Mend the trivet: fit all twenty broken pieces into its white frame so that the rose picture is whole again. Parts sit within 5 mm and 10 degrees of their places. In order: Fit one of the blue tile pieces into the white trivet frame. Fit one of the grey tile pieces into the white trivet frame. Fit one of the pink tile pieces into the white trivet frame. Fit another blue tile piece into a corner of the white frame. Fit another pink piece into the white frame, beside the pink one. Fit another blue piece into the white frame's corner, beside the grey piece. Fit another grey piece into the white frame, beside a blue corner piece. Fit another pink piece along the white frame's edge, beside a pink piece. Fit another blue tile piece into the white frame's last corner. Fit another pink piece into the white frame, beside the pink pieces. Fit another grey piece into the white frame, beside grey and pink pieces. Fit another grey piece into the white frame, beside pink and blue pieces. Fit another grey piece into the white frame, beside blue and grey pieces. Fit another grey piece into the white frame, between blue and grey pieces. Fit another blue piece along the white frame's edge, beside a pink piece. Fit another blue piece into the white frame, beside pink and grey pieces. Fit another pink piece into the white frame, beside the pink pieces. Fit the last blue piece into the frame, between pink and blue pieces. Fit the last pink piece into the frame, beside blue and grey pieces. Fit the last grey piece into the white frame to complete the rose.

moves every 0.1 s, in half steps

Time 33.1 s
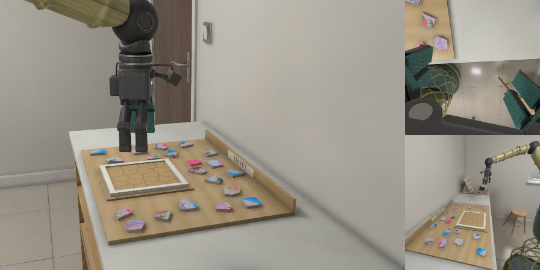C517 R470574463499600499499499400112e374478401

hold
B500500505
B500500518
R500500503 B500500535
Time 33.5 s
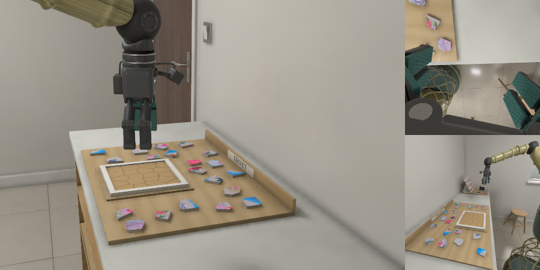C517 R472574469499600500502500400112e377478403

R503500507 B500500550
B500500561
R499500504 B500500567
B500500568
